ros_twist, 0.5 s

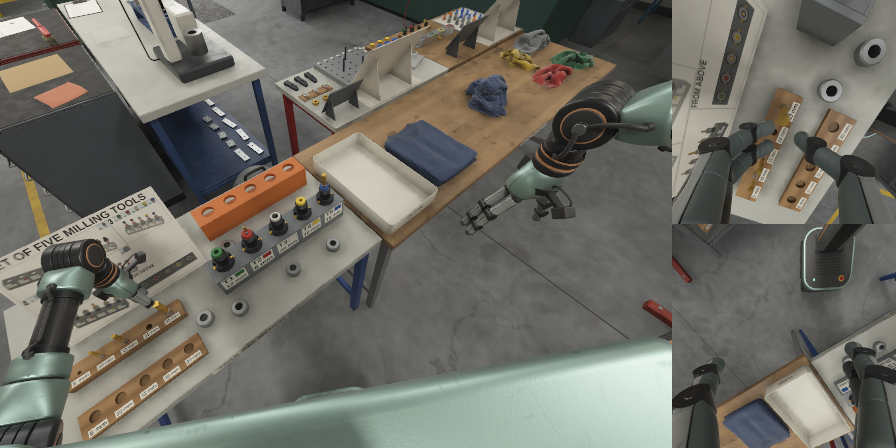R 394 -395 420, 0 0 -100, 0 100 0, 126, tips 0 -75 146, 12 74 147, -12 74 147. L 459 444 161, 3 0 -100, -63 -78 -2, 20, tips 0 19 145, 12 -18 147, -12 -18 146. Base. Camera 124 -11 875, 56 -9 -82, -16 -99 0

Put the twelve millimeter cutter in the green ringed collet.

right_twist: {linear: {x: 0.000, y: 0.001, z: 0.000}, angular: {x: 0.00, y: 0.00, z: 0.00}}
right_gripper: {position: 0.126}
right_thumb: {thumb_x: 0.000, thumb_y: 0.000, thumb_z: 0.000}
right_index: {index_x: 0.000, index_y: 0.000, index_z: 0.000}
right_middle: {middle_x: 0.000, middle_y: 0.000, middle_z: 0.000}
left_twist: {linear: {x: -0.099, y: 0.162, z: -0.052}, angular: {x: -0.01, y: 0.03, z: 0.01}}
left_gripper: {position: 0.020}
left_thumb: {thumb_x: 0.000, thumb_y: 0.000, thumb_z: 0.000}
left_index: {index_x: 0.000, index_y: 0.000, index_z: 0.000}
left_middle: {middle_x: 0.000, middle_y: 0.000, middle_z: 0.000}
cmd_vel: {linear: {x: 0.000, y: 0.000}, angular: {z: 0.000}}
